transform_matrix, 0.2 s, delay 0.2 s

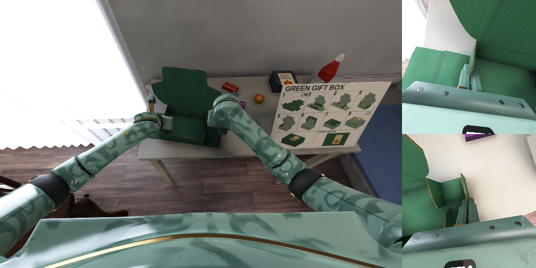R 481 -96 52, 33 -8 -94, -20 -98 1, 2. L 556 146 19, 66 -11 -74, -18 -98 -1, 2. Base. Camera 146 -1 583, 50 -1 -86, -2 -100 0
right matrix: 0.923 -0.203 0.326 0.481 -0.188 -0.979 -0.077 -0.096 0.335 0.010 -0.942 0.052; gripper: 0.002
left matrix: 0.730 -0.177 0.660 0.556 -0.139 -0.984 -0.109 0.146 0.669 -0.012 -0.743 0.019; gripper: 0.002
base: 0.000 0.000 0.000

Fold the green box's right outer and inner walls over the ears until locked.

right matrix: 0.917 -0.217 0.334 0.483 -0.200 -0.976 -0.085 -0.095 0.344 0.011 -0.939 0.063; gripper: 0.000
left matrix: 0.717 -0.193 0.670 0.554 -0.150 -0.981 -0.122 0.144 0.680 -0.013 -0.733 0.003; gripper: 0.000
base: 0.000 0.000 -0.001
